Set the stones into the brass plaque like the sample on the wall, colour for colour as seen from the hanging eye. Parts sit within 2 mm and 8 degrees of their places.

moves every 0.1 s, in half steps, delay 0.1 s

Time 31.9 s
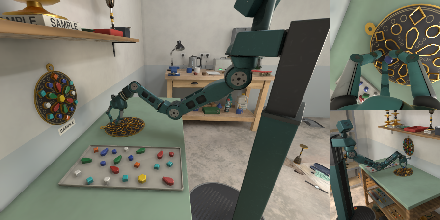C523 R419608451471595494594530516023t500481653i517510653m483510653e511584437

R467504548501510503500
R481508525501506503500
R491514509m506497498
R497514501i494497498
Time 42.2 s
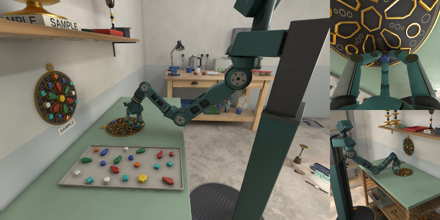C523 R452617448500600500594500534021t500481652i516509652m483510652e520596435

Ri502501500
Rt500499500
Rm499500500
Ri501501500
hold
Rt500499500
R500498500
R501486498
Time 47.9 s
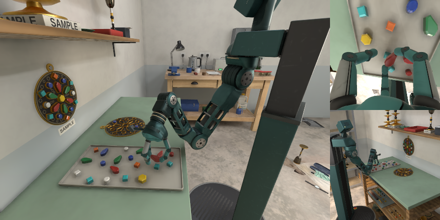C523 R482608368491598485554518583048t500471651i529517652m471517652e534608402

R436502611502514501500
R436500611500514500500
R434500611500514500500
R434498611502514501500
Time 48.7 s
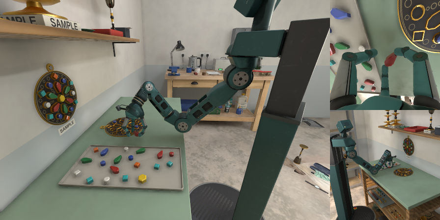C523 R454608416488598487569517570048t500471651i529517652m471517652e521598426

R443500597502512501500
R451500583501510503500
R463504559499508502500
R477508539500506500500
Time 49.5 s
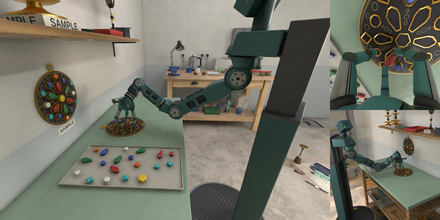C523 R438610443487599489577517561048t500471651i529517652m471517652e514587439

hold
hold
hold
R500508500
R501516498
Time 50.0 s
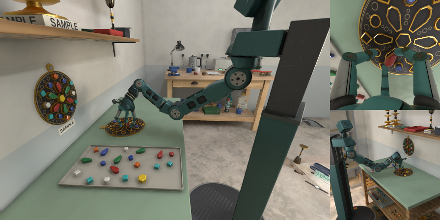C523 R438611443486598489577518561048t500471651i529517652m471517652e514588439

R501520498
R500516500
R500512500
R500508500
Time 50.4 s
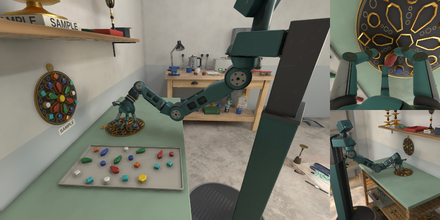C523 R438614442486598489577518561048t500471651i529517652m471517652e515589439

Rt500497500i496498499m504498499
R500504500t500493501i502501500m498501500
Rt500490501i505503500m495503500
Rt500492501i506503501m495503501
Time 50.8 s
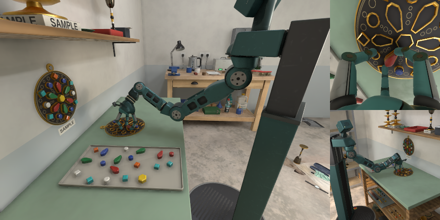C523 R438615442486598489577518562050t500468652i529517652m470517652e516589438

Ri505503501m495503501
Rm494503501
Rm494504501
Ri504503501m493504501
hold
Ri505503501m492504502
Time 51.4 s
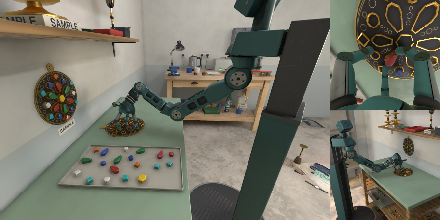C523 R438615442486598489577518562060t500460653i533519652m468518652e515589438

Rm492504502
Ri505503501
R502504501i505503500
R503492499
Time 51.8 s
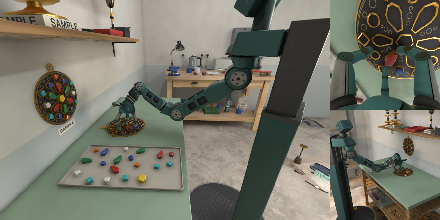C523 R438615442486598489577518562064t500460653i535520653m465520652e515589439

R504480495t500503500i499499500m500500501
R511468480500498500500t500509500i491495500m509495499
R522466459500492500500t500511500i490494500m511493499
R537476432500486500500t500505500i490494500m511493499
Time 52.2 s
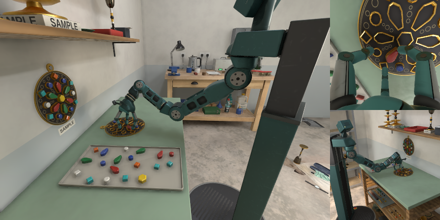C523 R439611441486598489577518562063t500463653i535520653m464521653e515589438

R549490409500482500500t500504500i495497500m505497500
R556496394501480498500t500501500i499499500m501499500
R561498387501480498500t500506498i496497498m504498498
R563500386499480497500t500501500i498499500m502499500
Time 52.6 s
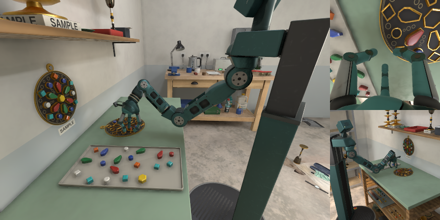C523 R449608423488598488568517571044t500471653i527515653m473515653e518595430

R562500388499478497500t500503499i496497499m504497499
R557500399498480499500t500504499i494497498m506496498
R547500415498484499500t500498501i501500501m500500501
R533504437499488497500t500497501i502501501m498501501
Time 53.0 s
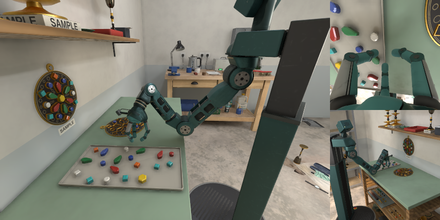C523 R462608399490599486557517580035t500474651i522513651m477513651e523602418

R522506459501492498500
R511510480500496500500
R504510495
R500506500
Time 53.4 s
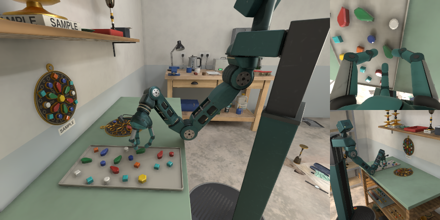C523 R467609389491599486552517584039t500472652i524514652m476514652e526604413

hold
hold
R498514499
R497528497
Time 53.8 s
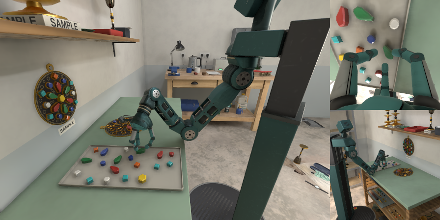C523 R467610389491599486552517584040t500472652i524514652m476514652e527604413

R497530497498500499500
R498522499t500503500i498499500m502499500
R500512500t500505500i496498500m504498500
R500506500t500505500
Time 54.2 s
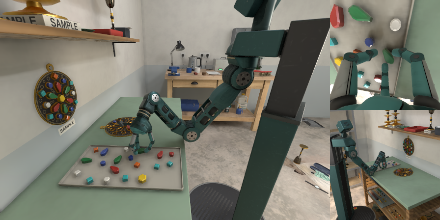C523 R467615389491598485552517584039t500472652i524514652m476514652e529606414

Rt500505500i496498500m504498500
Rt500501500i499499500m501499500
Rt500504499i495497498m505497498
Rt500504498i493496497m507496497
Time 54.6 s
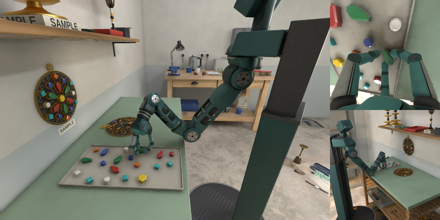C523 R467616389491598485552518584029t500478652i520512652m480512653e530607414

Rt500505498i493496497m507496497
Rm506496498
R500494500
R499482502
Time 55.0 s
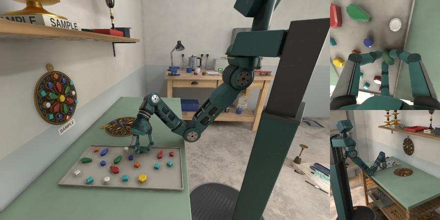C523 R467616389491598485552518584024t500482651i519511652m482511652e530607414

R497472508
R494466523500504500500
R487468544500508500500
R478478573500514500500
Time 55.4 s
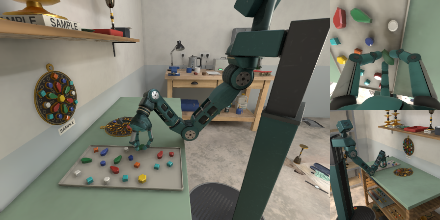C523 R466611391491598485553518583023t500483650i519511652m482511652e527604415

R470490596500518500500
R465496611500520500500
R463500618500522500500
R462500622502522501500
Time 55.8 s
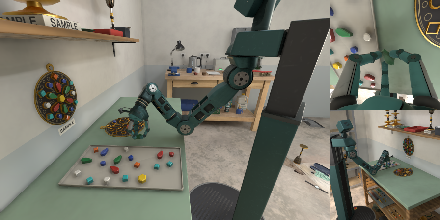C523 R460608410489598486562518576023t500483650i519511652m482511652e523601424

R462500620502522501500
R463500618502524501500
R464502615502522501500
R468502601502518501500
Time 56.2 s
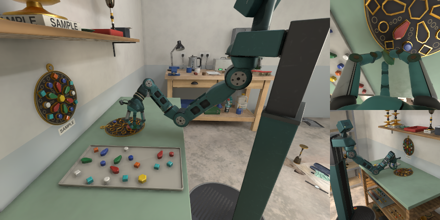C523 R452608436487598488574517564023t500483650i519511652m482511652e521596436

R473502582500516500500
R481504557500512500500
R489510534502506501500
R496512513
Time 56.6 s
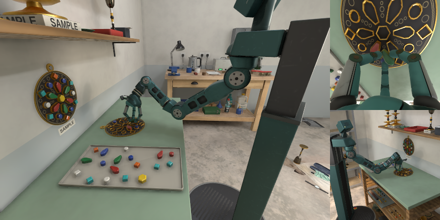C523 R446609454487598489582517555023t500483650i519511652m482511652e518590445

R499512504
R500508500
R500504500
hold
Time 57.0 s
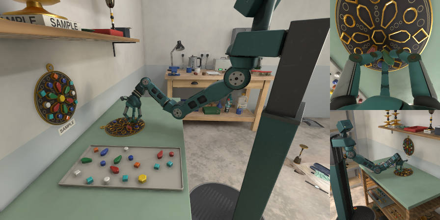C523 R445611456486599490582517555023t500483650i519511652m482511652e519590445

hold
R503508499499508502500
R503516499499516502500
R501518498
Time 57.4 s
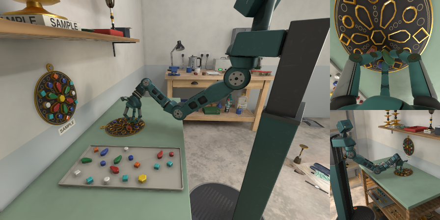C523 R446613456485598490584518551023t500483650i519511652m482511652e520591445

R500516500
R500514500
R500510500
Rt500498501i497498499m503498499
